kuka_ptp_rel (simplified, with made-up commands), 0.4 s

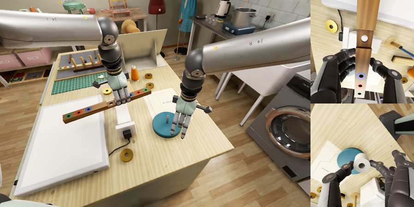R joints 120 12 -128 101 -54 24 12, 521 -58 175, -1 0 -100, -97 26 1, 32, tips 0 -27 145, 23 78 145, 0 23 146, -23 78 145. L joints 119 35 -121 93 -74 23 1, 573 239 223, -1 -1 -100, 81 58 -1, 29, tips 0 25 144, 23 -22 146, 0 -22 146, -23 -22 146. Torso joints 933. Base. Head 8 46. Camera 138 12 672, 68 10 -72, 14 -99 0

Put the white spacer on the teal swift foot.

R: PTP_REL {A1 -1.61, A2 -1.72, A3 -0.21, A4 -4.14, A5 -0.29, A6 0.94, A7 0.44}
R: GRIP(17.7)
L: PTP_REL {A1 -0.11, A2 -0.18, A3 -0.05, A4 -0.33, A5 0.02, A6 0.08, A7 -0.15}
L: GRIP(14.2)
SET_base({forward 0.3, left -0.2, turn_left -0.02})
